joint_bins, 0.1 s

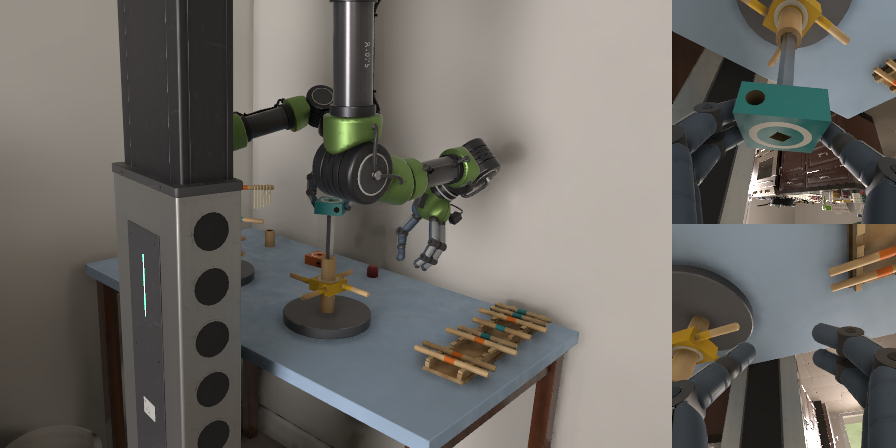R joints -2 -5 98 44 -106 114, 345 -135 181, -41 2 -91, -9 -100 2, 46, tips 0 -32 145, 12 31 147, -12 31 147. L joints -15 -20 125 45 -87 158, 266 34 275, -44 -29 -85, 58 -81 -2, 53, tips 0 33 145, 12 -37 146, -12 -37 147. Torso joints 817. Base. Camera -593 -967 582, 63 73 -26, 76 -65 4

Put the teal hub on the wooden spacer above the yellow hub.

128 128 128 128 128 128 93 128 128 128 128 128 128 128 128 128 128 128 127 128 130 127 79 128 128 128 128 128 128 128 128 128 128 128 128 128
